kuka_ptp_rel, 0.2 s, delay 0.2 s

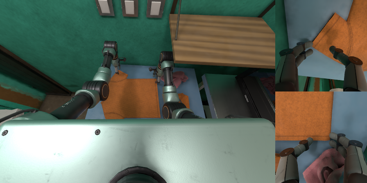R joints 22 -9 84 -3 -105 0, 533 -152 47, 1 10 -100, 100 5 1, 40, tips 0 -29 145, 12 28 147, -12 28 147. L joints 43 -8 50 -6 -93 8, 625 164 42, 0 0 -100, -100 -5 0, 41, tips 0 30 146, 12 -29 147, -12 -29 147. Torso joints 756. Base. Head 0 65. Camera 116 0 695, 42 0 -91, -1 -100 0

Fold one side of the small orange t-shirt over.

R: PTP_REL {A1 -0.13, A2 -0.24, A3 0.08, A4 -0.59, A5 0.03, A6 0.18}
R: GRIP(40.4)
L: PTP_REL {A1 -0.55, A2 -0.01, A3 0.80, A4 -0.10, A5 0.16, A6 -0.61}
L: GRIP(41.0)
